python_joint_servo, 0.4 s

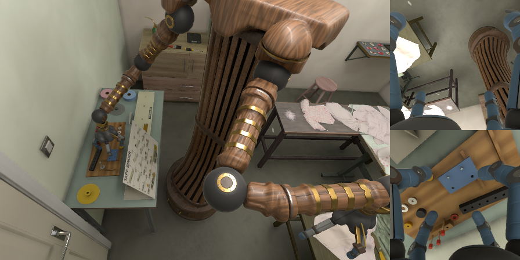R joints -91 -39 68 88 39 -72 46, 513 -403 109, 3 5 -100, 87 -50 0, 109, tips 0 -65 179, 64 0 179, 0 64 178, -65 0 179. L joints 15 83 87 125 -86 -97 20, 218 690 601, 0 0 -100, 94 -34 0, 195, tips 0 110 179, 110 0 179, 0 -110 179, -110 0 179. Torso joints 756. Base. Camera 734 451 1339, -48 -38 -79, -71 70 10
right.servo_j([-1.585, -0.676, 1.181, 1.529, 0.687, -1.253, 0.807])
right.gripper.move(0.109)
right.move_thumb(0.000, -0.065, 0.179)
right.move_index(0.064, 0.000, 0.179)
right.move_middle(0.000, 0.064, 0.178)
right.move_ring(-0.065, 0.000, 0.179)
left.servo_j([0.255, 1.441, 1.516, 2.190, -1.495, -1.693, 0.356])
left.gripper.move(0.195)
left.move_thumb(0.000, 0.110, 0.179)
left.move_index(0.110, 0.000, 0.179)
left.move_middle(0.000, -0.110, 0.179)
left.move_ring(-0.110, 0.000, 0.179)
torso.move(0.756)
base.move(0.000, 0.000, 0.000)

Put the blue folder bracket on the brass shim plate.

right.servo_j([-1.605, -0.654, 1.203, 1.519, 0.660, -1.267, 0.903])
right.gripper.move(0.110)
right.move_index(0.065, 0.000, 0.179)
right.move_middle(0.000, 0.065, 0.178)
